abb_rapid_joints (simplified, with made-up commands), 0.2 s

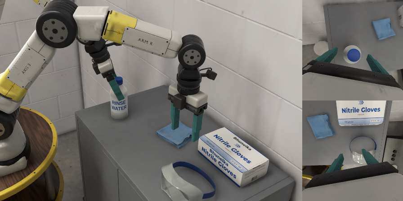R joints 28 27 -8 76 -4 72 -46, 549 -508 1076, 0 0 -100, 20 -98 0, 70. L joints -31 19 3 116 -27 31 33, 537 -98 1025, 35 -13 -93, -35 -94 0, 110. Camera -32 -1210 1736, 47 72 -52, 84 -54 1
T_ROB_R: MoveAbsJ [28.3,26.6,-8.0,75.8,-3.8,72.3,-45.6], v10, fine, tool0;
T_ROB_R: g_MoveTo 70.1;
T_ROB_L: MoveAbsJ [-30.9,19.1,3.3,116.4,-26.7,30.6,33.5], v10, fine, tool0;
T_ROB_L: g_MoveTo 110.0;

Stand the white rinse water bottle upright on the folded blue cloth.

T_ROB_R: MoveAbsJ [28.3,26.5,-8.0,76.0,-3.8,72.3,-45.6], v10, fine, tool0;
T_ROB_L: MoveAbsJ [-32.0,22.2,1.5,117.3,-29.1,26.6,35.9], v150, fine, tool0;
